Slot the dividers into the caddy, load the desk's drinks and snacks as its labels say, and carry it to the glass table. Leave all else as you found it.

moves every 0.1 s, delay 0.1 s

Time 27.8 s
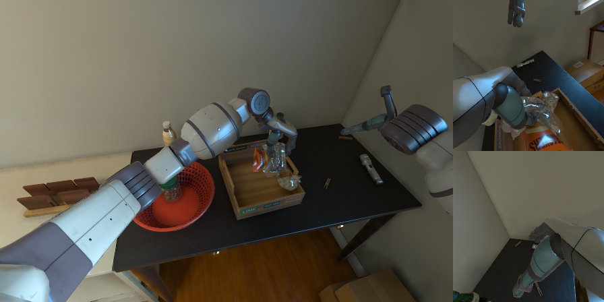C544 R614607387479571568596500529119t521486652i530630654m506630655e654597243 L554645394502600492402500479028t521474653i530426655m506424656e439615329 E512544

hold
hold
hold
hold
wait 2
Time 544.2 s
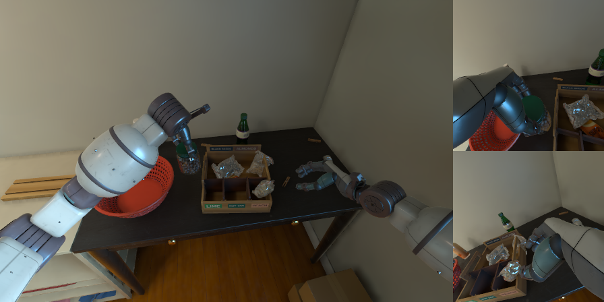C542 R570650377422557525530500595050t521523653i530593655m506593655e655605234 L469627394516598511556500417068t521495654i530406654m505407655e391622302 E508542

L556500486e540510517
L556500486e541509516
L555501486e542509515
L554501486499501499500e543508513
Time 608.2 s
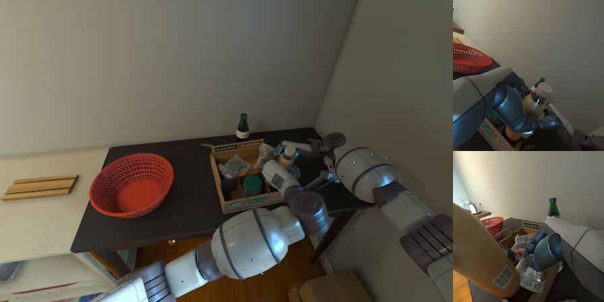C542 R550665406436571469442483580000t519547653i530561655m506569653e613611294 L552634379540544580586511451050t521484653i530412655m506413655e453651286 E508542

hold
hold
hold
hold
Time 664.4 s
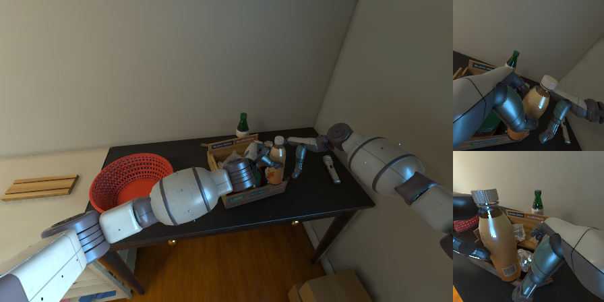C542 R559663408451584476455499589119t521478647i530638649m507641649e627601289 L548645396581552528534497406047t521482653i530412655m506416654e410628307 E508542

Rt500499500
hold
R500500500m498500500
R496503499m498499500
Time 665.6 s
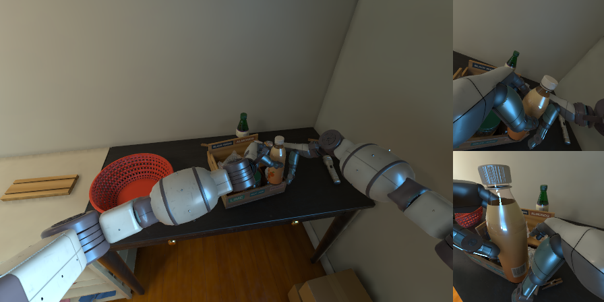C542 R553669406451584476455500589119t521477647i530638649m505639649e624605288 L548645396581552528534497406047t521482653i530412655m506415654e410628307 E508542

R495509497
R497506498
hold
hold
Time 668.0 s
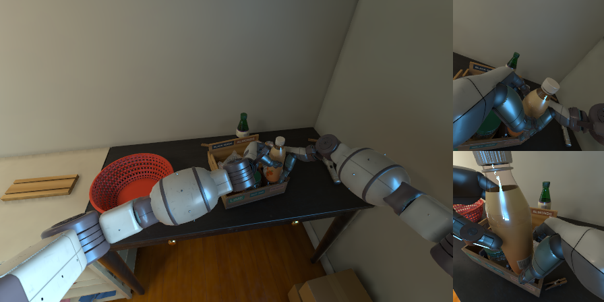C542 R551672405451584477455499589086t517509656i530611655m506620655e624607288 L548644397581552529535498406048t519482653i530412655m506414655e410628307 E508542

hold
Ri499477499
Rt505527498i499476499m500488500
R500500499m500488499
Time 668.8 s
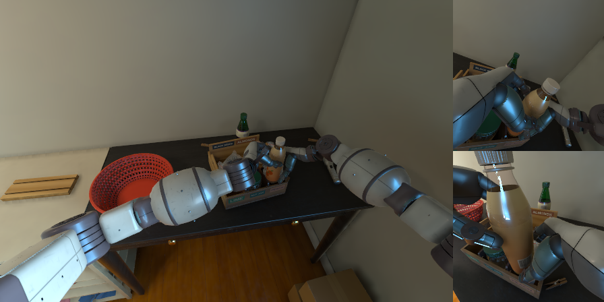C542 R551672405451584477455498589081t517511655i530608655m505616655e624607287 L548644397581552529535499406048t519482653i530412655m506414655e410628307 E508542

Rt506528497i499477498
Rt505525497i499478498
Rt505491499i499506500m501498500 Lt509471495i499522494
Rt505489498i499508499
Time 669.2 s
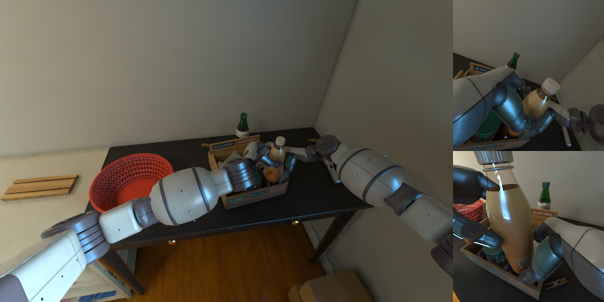C542 R551672405451584477455498589080t517511654i530607655m505615655e624607287 L548644397581551529535499406048t519482653i530412655m506414655e410628307 E508542

Rt506490498i499509499
Rm500495500
Rt503499500i500502500m500494500
Rt502501500i500498500m500494500
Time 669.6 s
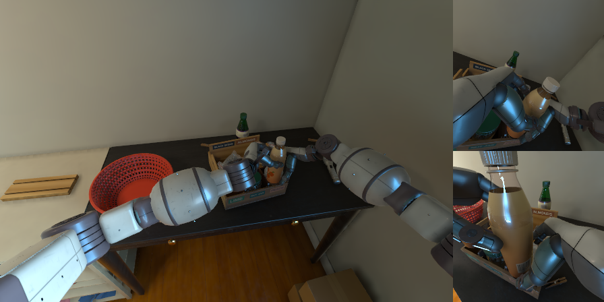C542 R551672405451584476455499589097t522498652i529616654m506616654e624606288 L548645396581552528534497406048t522482653i530412655m505415655e410628307 E508542

Rt502503501m500494500
Rt501504501m500494500
Rt501505501m500494500
Rt501506501m500494500 Lt505470494
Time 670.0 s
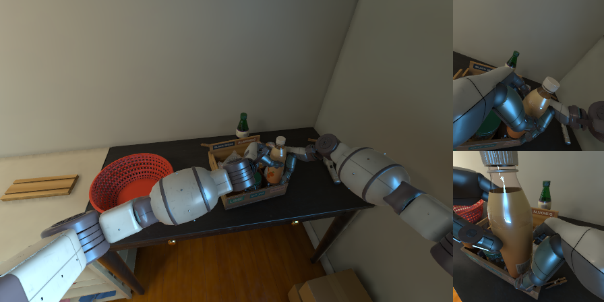C542 R551672405452584476455500589096t522498653i529614654m506615655e624606288 L548645396581552528534497406048t523482653i530412655m505415655e410628307 E508542

Rt501507501
Rt501507501m499494500
Rt501507501
Rt500508500
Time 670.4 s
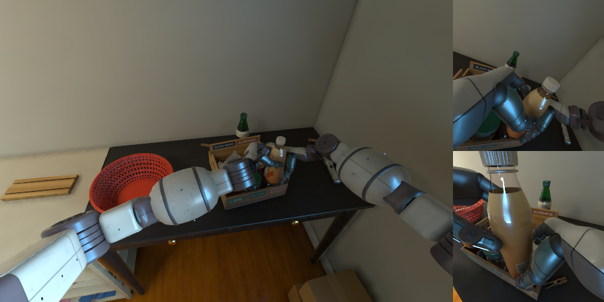C542 R551672405452584475455500589094t522500653i529614654m506614655e624606288 L548645396581552528534497406048t522482653i530412655m505415655e410628307 E508542

Rm500494499
Rt500508500
Rt500507501
hold
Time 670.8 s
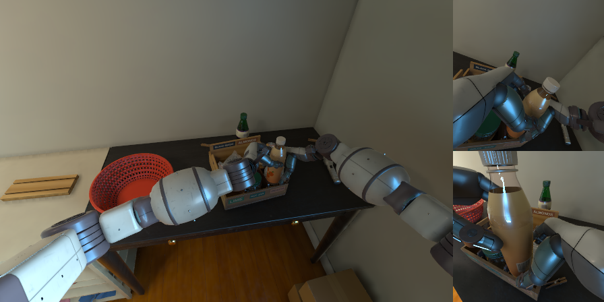C542 R551672405452584476455500589091t522502653i529614654m505613654e624606288 L548645396581552528534497406048t522482653i530412655m505415655e410628307 E508542

Rt501507501
hold
Rt501507501m501496500
Lt505470494
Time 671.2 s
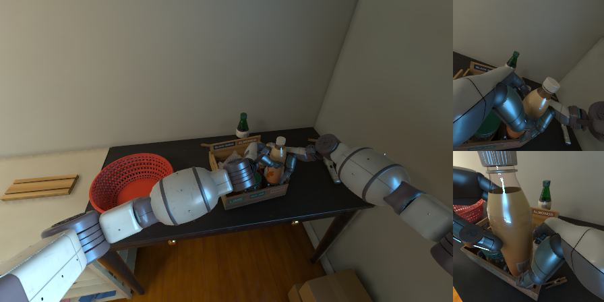C542 R551672405452584475455500589091t522502653i529614654m505612654e624606288 L548645396581552528534497406048t521482653i530412655m505415655e410628307 E508542

Rt500507501
hold
hold
Rm500497500
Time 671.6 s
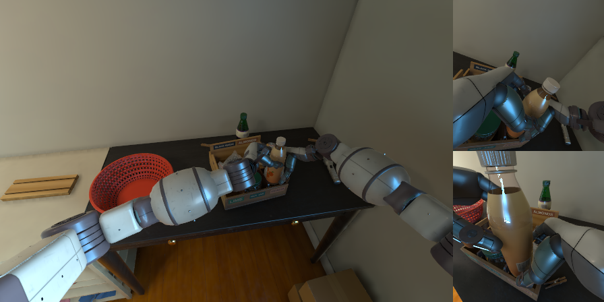C542 R551672405452584475455500589090t521503654i529614654m506612654e624606288 L548645396581552528534497406048t520482653i530412655m505414655e410628307 E508542

hold
hold
hold
hold
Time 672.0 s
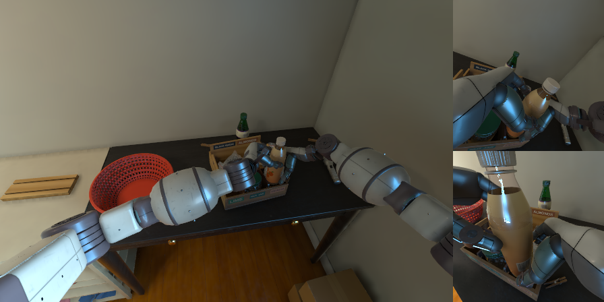C542 R551672405452584476455500589089t521503654i529614654m506613654e624606288 L548645396581552528534497406048t520482653i530412655m505414655e410628307 E508542

Rt501506500
hold
Rm500498501
hold
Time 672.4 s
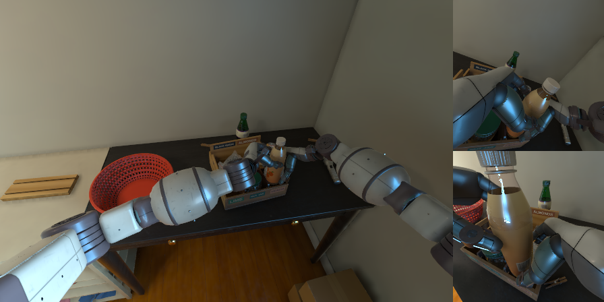C542 R551672405452584476455500589089t521504653i529614654m506613654e624606288 L548645396581552528534497406048t520482653i530412655m505414655e410628307 E508542

Rt500505500
hold
hold
Rm500498499
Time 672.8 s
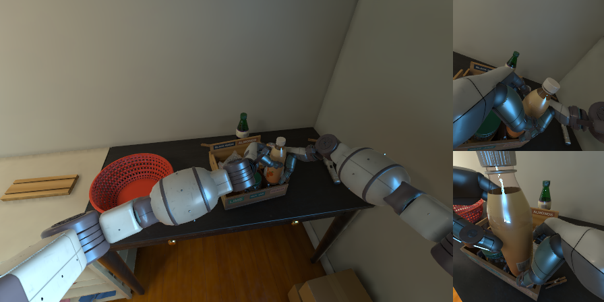C542 R551672405452584476455500589089t521504653i529614654m506613655e624606288 L548645396581552528534497406048t520482653i530412655m505414655e410628307 E508542

Rt501504500
hold
hold
hold
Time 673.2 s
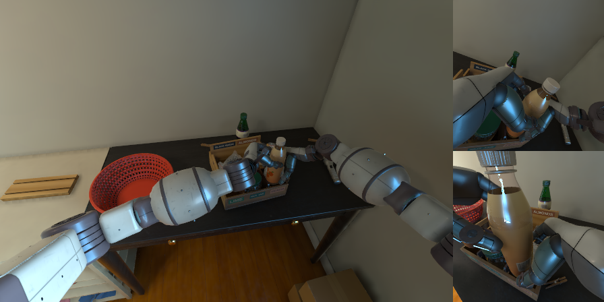C542 R551672405452584476455500589089t521504653i529614654m506613654e624606288 L548645396581552528534497406048t520482653i530412655m505414655e410628307 E508542

Ri501497500m500497500 L500500500
L500500501
Rm500496500 L500502501
L500504501
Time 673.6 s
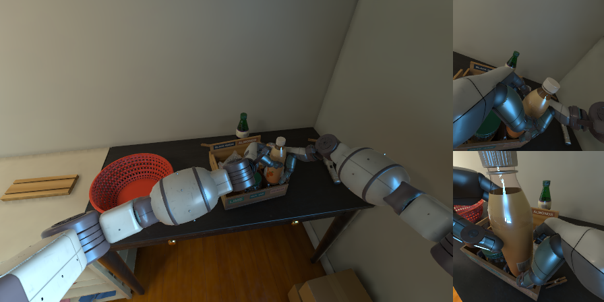C542 R551672405452584476455500589088t521503653i530611654m506613654e624606288 L548645397581552528534497406048t521482653i530412655m505414655e410628307 E508542

Rt501505501 L500505500
Rm500496500 L501506499
L501507499
L501508499
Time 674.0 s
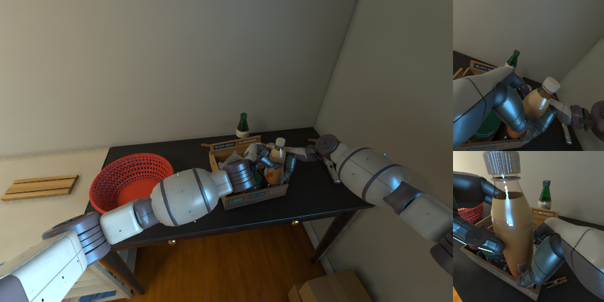C542 R551672405452584476455500589088t520503653i530611654m506612654e624606288 L548647397581552528534497406048t522482653i530412655m505415654e411629306 E508542

Rt502506500m500495500 L500509499
Rt503507500 L501511499
L501510499
hold
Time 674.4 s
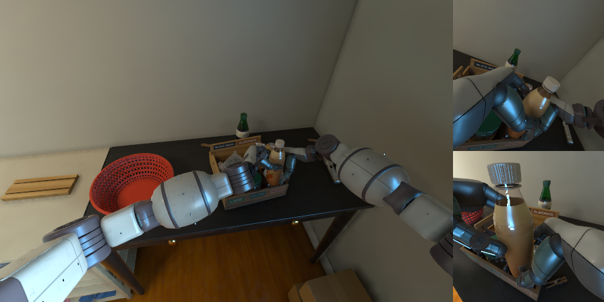C542 R551672405452584476455500589088t520504653i530611654m506612654e624606288 L548649397581551528534497406048t523482653i531412655m505415654e411630306 E508542

Rt503507501
hold
Rm500494500
Rt504507501
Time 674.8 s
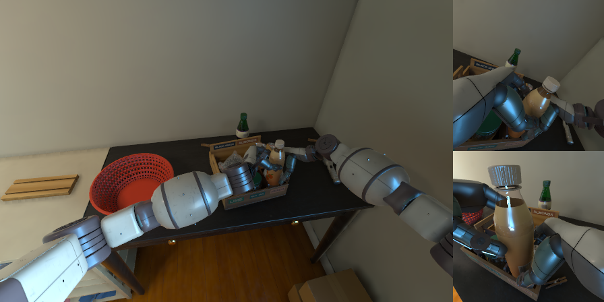C542 R551672405452584476455500589087t520504653i530611654m506612654e624607288 L548649397581551528534497406048t523482653i531412655m505415654e411630305 E508542

hold
Rt504508501 Lt502471494m501506498
hold
Rt504507501i500501501
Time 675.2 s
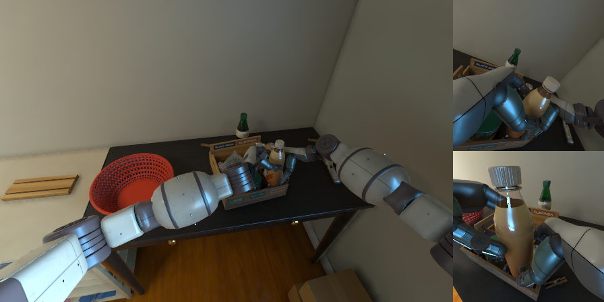C542 R551672405452584476455500589087t521504654i530611654m506612655e624607288 L548649397581551528534497406048t523482653i531412655m506414654e411630305 E508542

Rt504503500i500504500m500499500
Rt504499500i500507500m501503500
Rt504494501i500510500m501508500
Rt503489500i499507501m501513500
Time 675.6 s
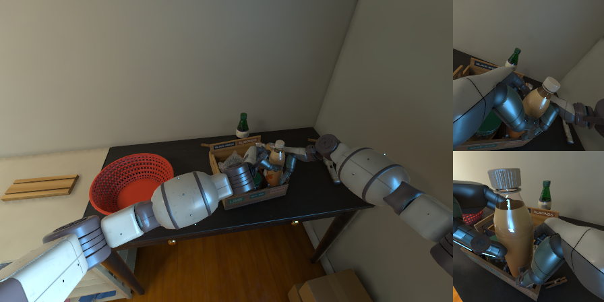C542 R551672405452584476455500589096t523501654i530619654m506616655e624606288 L548650397581551528534497406048t522482653i530412655m506414654e411630305 E508542

Rt501489499i499507500m500512500
Rt498492499i500505500
Rt497496499
hold
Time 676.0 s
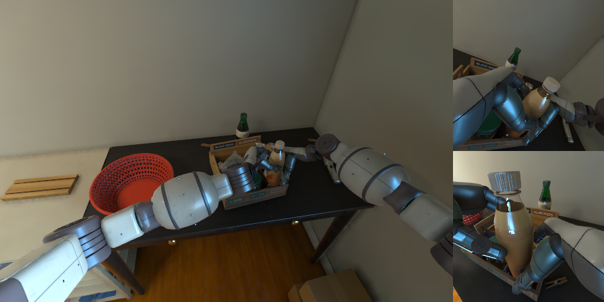C542 R551672405452584476455500589118t523489653i530627655m506627655e624606288 L548650397581552528534497406047t522481653i530412655m506414654e411630305 E508542

hold
hold
R502497501
R504493502
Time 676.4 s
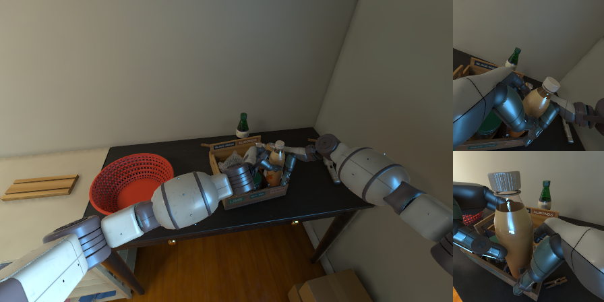C542 R551672405452584476455500589117t522489653i530625655m506627655e624606288 L548650397581552528534497406047t522481653i530412655m506414654e411630305 E508542

R506489503 L501502501
R506488503e505492502 L501504501e500499501
R506488503e505491502 L500506500
R506488504 L500508500
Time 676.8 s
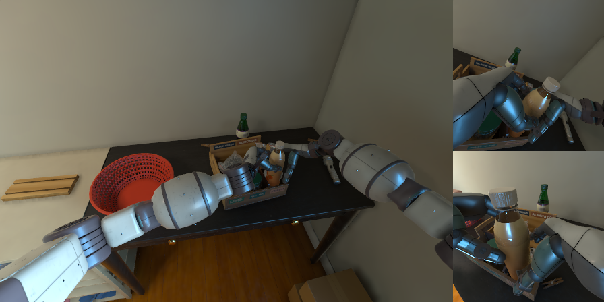C542 R553667406452584476455500589117t522489653i530625655m506627655e626603289 L548651397581552528534497406047t522481653i530412655m506414654e411630306 E508542

R506489504 L501509500
R507489504 L501509501
R507489503 L501509501
R507488504 L501510501
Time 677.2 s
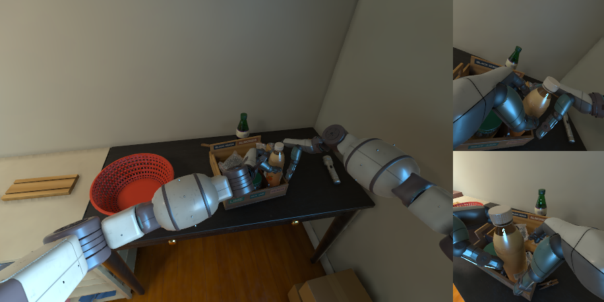C542 R556662408452584476455500589117t522489653i530625655m506627655e627601290 L548653397581551528534497406047t523481653i531412655m506415654e411631305 E508542

R505491503 L501510500
R502495503 Lt500471495i498522494
hold
R500500502
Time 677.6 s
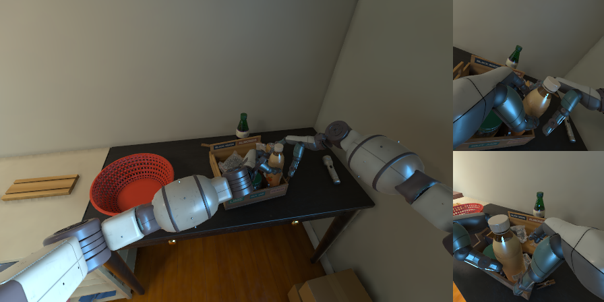C542 R557659408452584476455500589117t522489653i530625655m506627655e627600290 L548654397581551528534497406047t523481653i530412655m506415654e411632304 E508542

hold
hold
hold
R501500502
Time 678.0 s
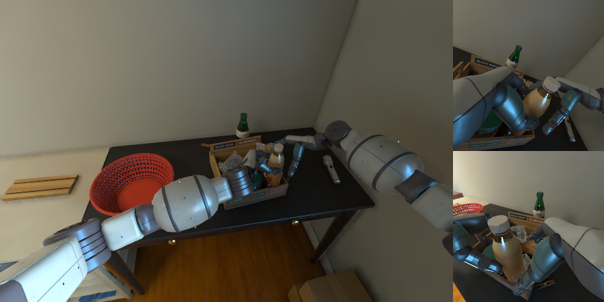C542 R557659408452584476455500589117t522489653i530625655m506627655e627600290 L548654397581551528534497406047t523482653i529412655m506415654e411632304 E508542

hold
R501501502
hold
Lt499471494i500521494m500505499
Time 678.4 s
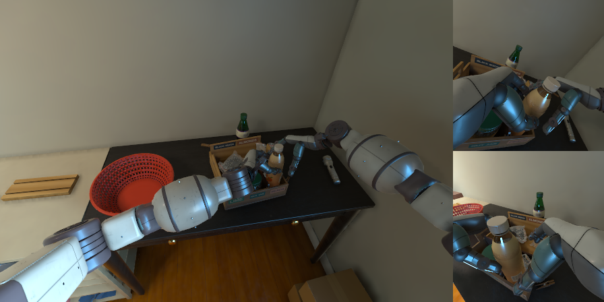C542 R557660409452584476455500589117t522489653i530625655m506627655e627600290 L548654397581551528534497406047t523482653i529412655m506415654e411632304 E508542

hold
hold
hold
hold
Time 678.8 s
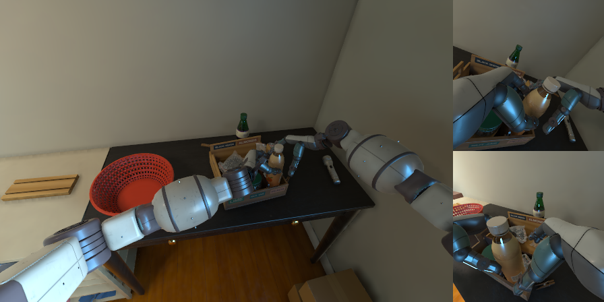C542 R557659409452584476455500589117t522489653i530625655m506627655e627600290 L548654397581551528534497406047t522482653i530413655m506415654e411632304 E508542

hold
L501505502
L502508502
L502511501
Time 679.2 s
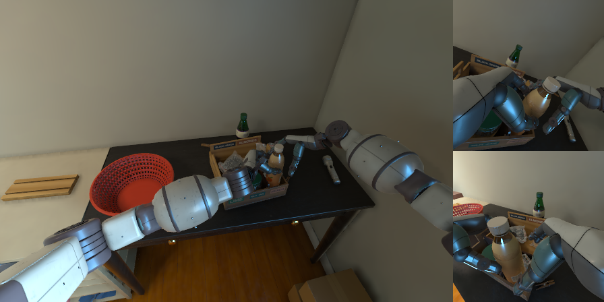C542 R557659409452584476455500589117t522489653i530625655m506627655e627600290 L549654397581551527534497406047t522482653i530413655m506415654e412632304 E508542

L501514501
L501515502
L501516502e503504498
L501518502t501471495i499519495m500508498e503504498
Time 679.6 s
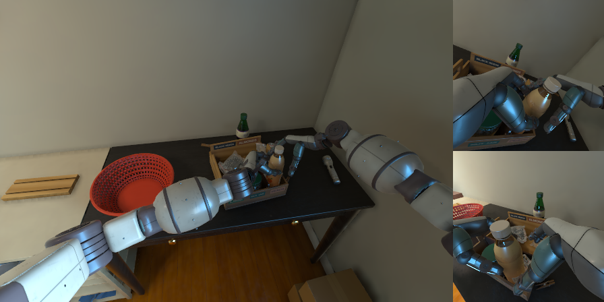C542 R557659409452584476455500589117t522489653i530625655m506627655e627600291 L549656397582551527533497406047t523482653i530413654m506415654e412633304 E508542

L501519502e504505497
L501517502e505505496
L501517502e505505496
L501518502e505505496
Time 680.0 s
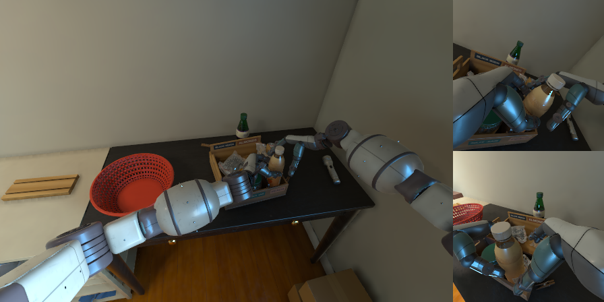C542 R557659409452584476455500589117t522489653i530625655m506627655e627600291 L549660397582551527533497406047t526482653i530413654m506416654e413634303 E508542

L501517502
L502514502
L501513502
hold
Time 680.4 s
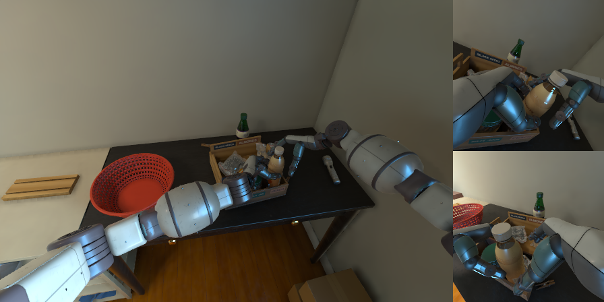C542 R557660409452584476455500589117t522489653i530625655m506627655e627600291 L549662397582551527533497406047t527483653i530413654m506416654e413635302 E508542

hold
hold
hold
L502510502
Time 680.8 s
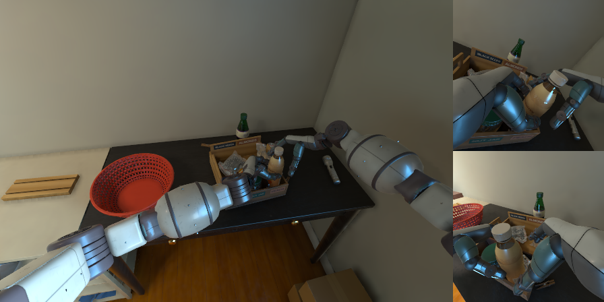C542 R557660409452584476455500589117t522489653i530625655m506627655e627600291 L549662397582551527533497406047t527483653i530413654m506416654e413635302 E508542

hold
hold
hold
hold
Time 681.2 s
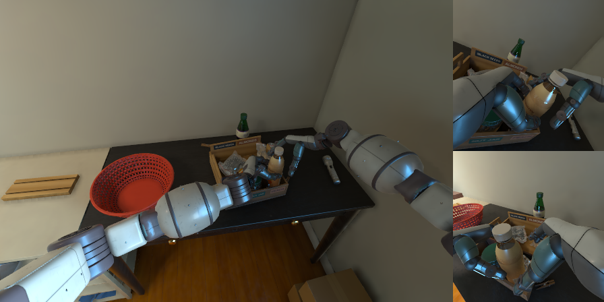C542 R557659409452584476455500589117t522489653i530625655m506627655e627600291 L549663397582551527533497406047t527483653i530413654m506416654e413635302 E508542

hold
hold
hold
hold
